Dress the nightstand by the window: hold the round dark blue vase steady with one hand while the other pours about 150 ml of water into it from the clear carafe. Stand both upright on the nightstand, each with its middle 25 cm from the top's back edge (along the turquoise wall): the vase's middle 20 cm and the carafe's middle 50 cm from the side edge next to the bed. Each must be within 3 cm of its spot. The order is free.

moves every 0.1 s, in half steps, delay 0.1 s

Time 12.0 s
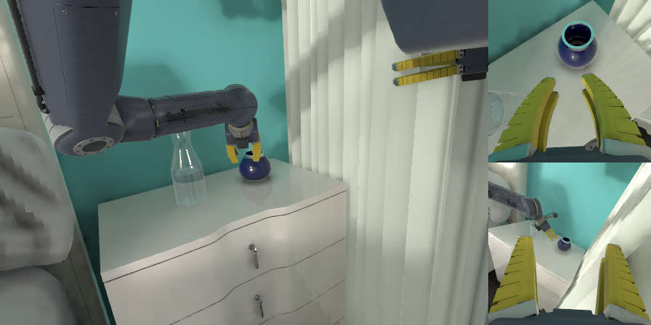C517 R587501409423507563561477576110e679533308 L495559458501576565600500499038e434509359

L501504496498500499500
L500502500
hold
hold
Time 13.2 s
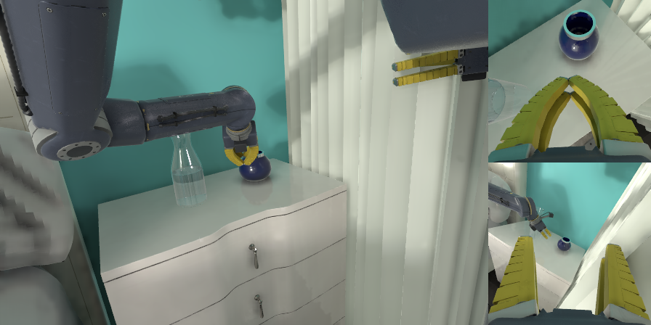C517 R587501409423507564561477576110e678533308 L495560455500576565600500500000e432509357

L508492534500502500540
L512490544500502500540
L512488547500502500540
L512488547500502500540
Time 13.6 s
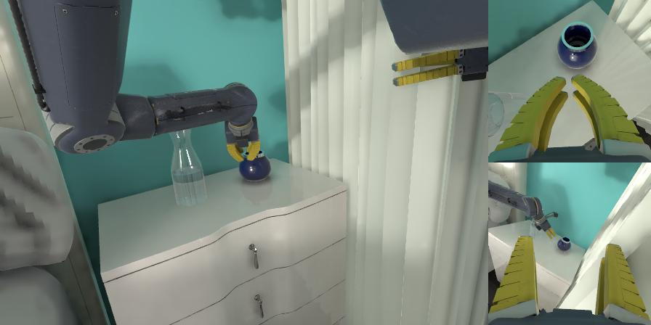C517 R587501409423507564561477576110e678533308 L497558463501576565600500499016e435508362

L511488548500502500540
L513488549500502500540
L514488548500502500540
L512490547502502501540
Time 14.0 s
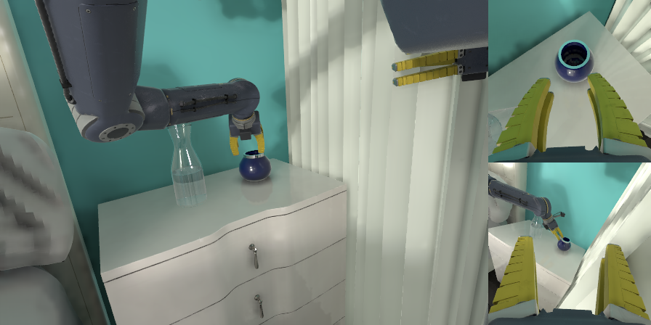C517 R587501409423507564561477576110e678533308 L499555473502576564600499497070e442505368

L511492548502502501533
L511496548
L511502548500502500500
L509510547
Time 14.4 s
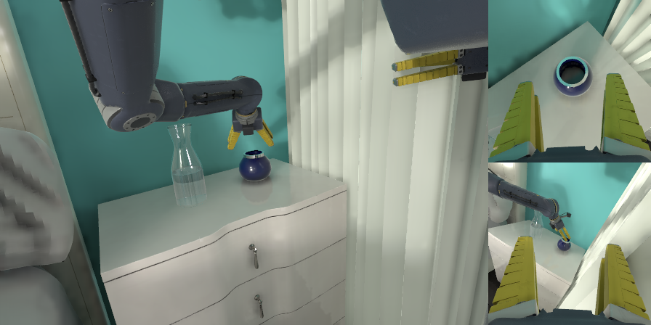C517 R587501409423507564561477576110e678533308 L502554484503576565600500496110e449503375

L506520545
L507528540
L504534537
L502538530
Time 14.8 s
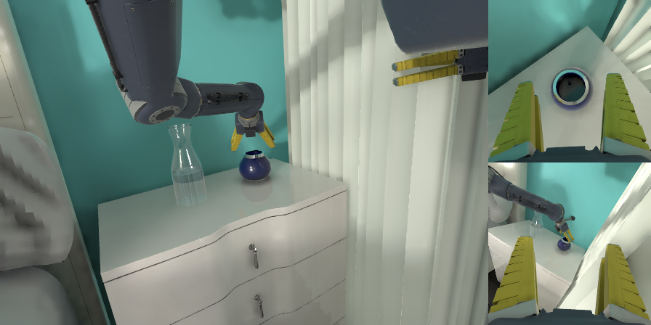C517 R587502409423507564561477576110e678533308 L503559493503576564600500495110e459501380

L500532522
L500522514
L499510509
hold
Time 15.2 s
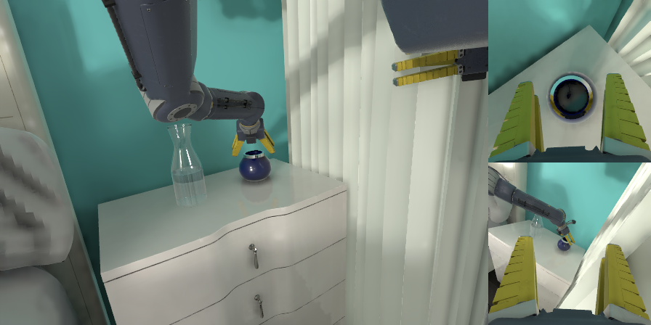C517 R587501409423507564561477576110e678533308 L503565498503576565600500495110e466501383

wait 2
L500500500500500500460
L500500500500500500460
L500500500500500500460
L500500500500500500460
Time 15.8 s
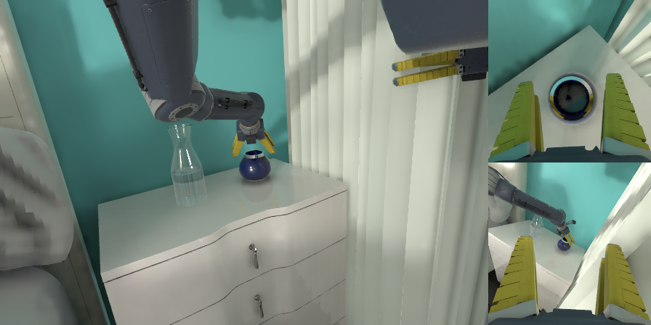C517 R587501409423507564561477576110e678533308 L503565498503576565600500495107e467501383

L501500498500500500460
L500500500500500500460
L500500500500500500460
L500500500500500500490
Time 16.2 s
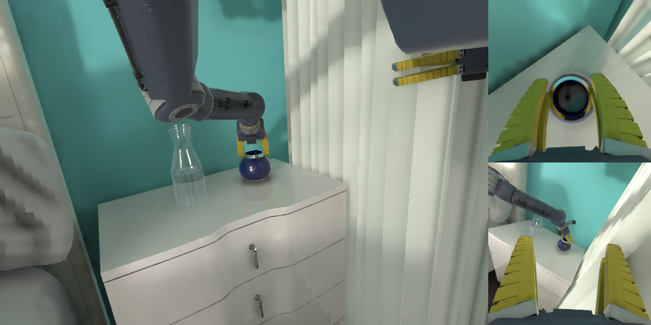C517 R587501409423507564561477576110e678533308 L504565498503576565600500495071e467501383

L500500500500500500490
L500500500500500500490
hold
hold
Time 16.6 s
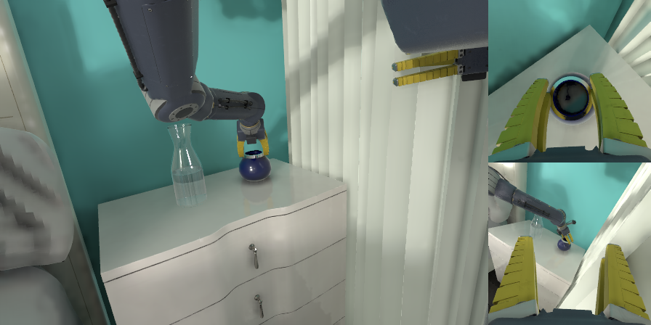C517 R587501409423507564561477576110e678533308 L503565498503576565600501495070e467501383

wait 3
L500498500
L500494500
L502486501
L502482501
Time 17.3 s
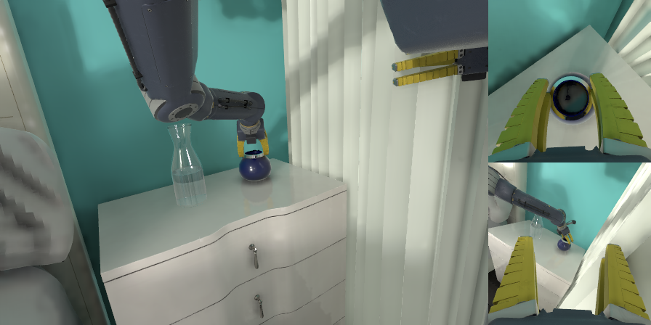C517 R587502409423507564561477576110e678533308 L503565498503576565600500495070e467501383

L500484500
L498488499
L500490500
hold
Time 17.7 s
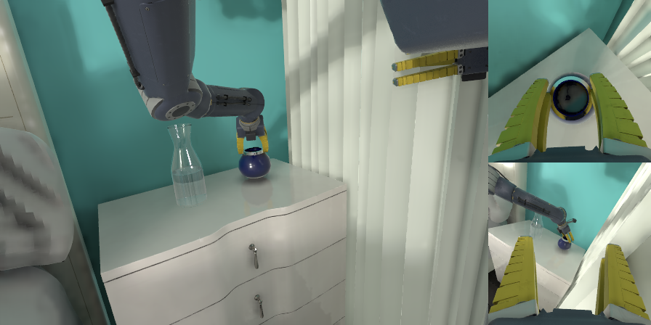C517 R587502409423507563561477576110e678533308 L503562498503576565600500495070e466500383

hold
hold
L498496492
L498494482
L493490467
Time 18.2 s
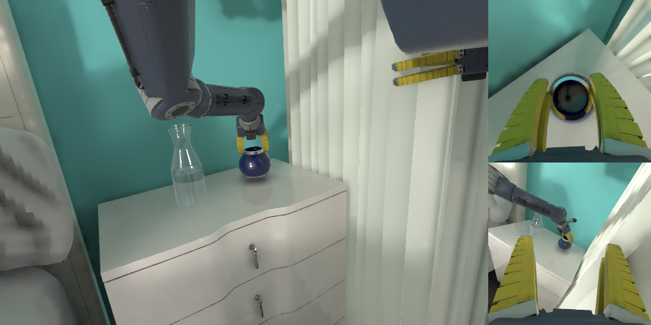C517 R587502409423507564561478576110e678533308 L503561497503576565600500495070e465500383

L489488452498498499500
L485488432
L482492416500498500500
L480494405500496500500
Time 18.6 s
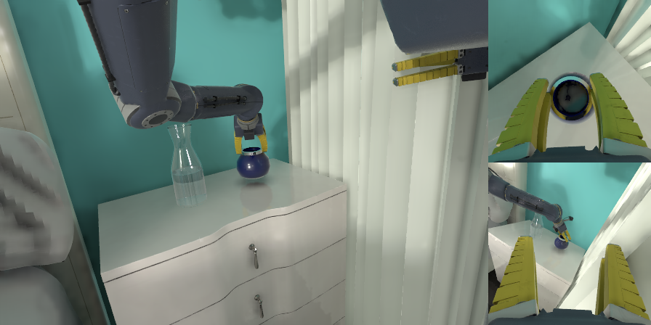C517 R587502409423507563561478576110e679533308 L501559487502576564600500496070e454503377

L478496399
L480500397500498500500e433522438
L480502397500498500500
L478506399498496499500
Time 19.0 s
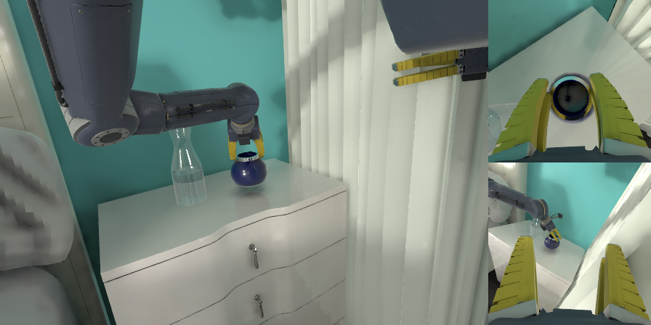C517 R587501409423507563561477576110e679533308 L497558466501576565600500499070e438508364

L479508402
L481510413
L486512428500498500500
L489516447
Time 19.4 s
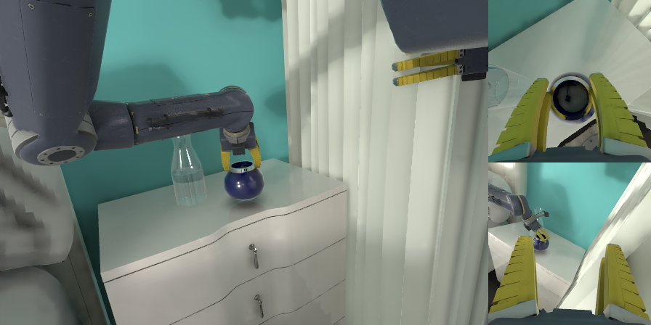C517 R587501409423507563561477576110e679533308 L493560445500576565600500500070e427510352

L492518466499498502500
L497518483
L499516494
L501510498
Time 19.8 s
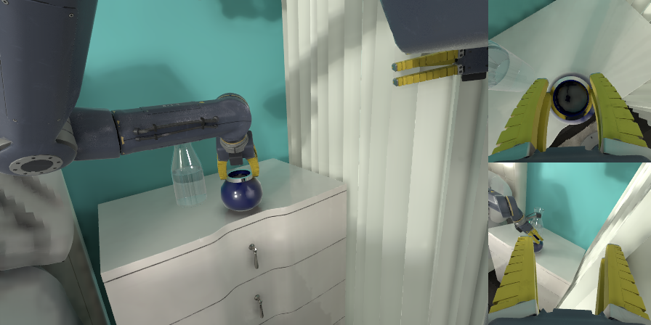C517 R587501409423507563561477576110e679533308 L491564437499576565600500502070e424511347

hold
hold
L500502500498498499533
hold
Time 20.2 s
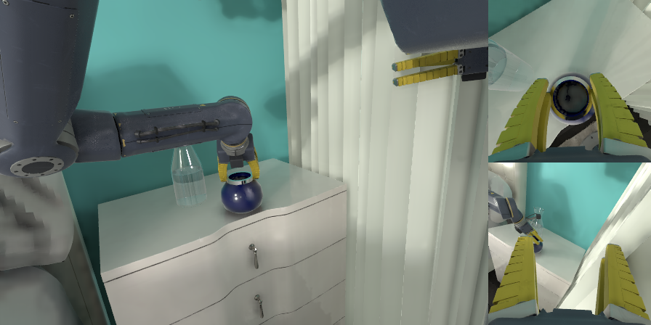C517 R587501409423507564561477576110e678533308 L491565437498576565600501502070e424512347

hold
L501502498501500498500
hold
hold
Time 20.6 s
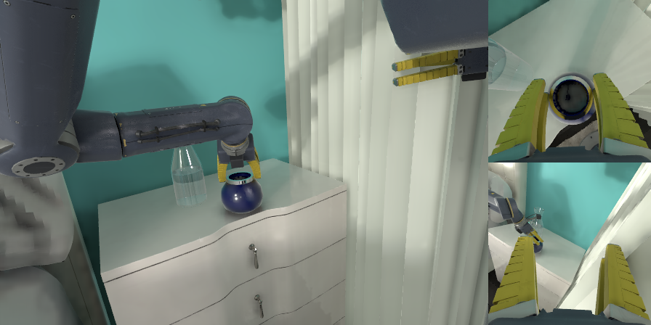C517 R587501409423507564561477576110e678533308 L491565437498576565600500502085e424512347

hold
hold
R494502501 L499494497500500500506
R487508501498500499500 L499486490
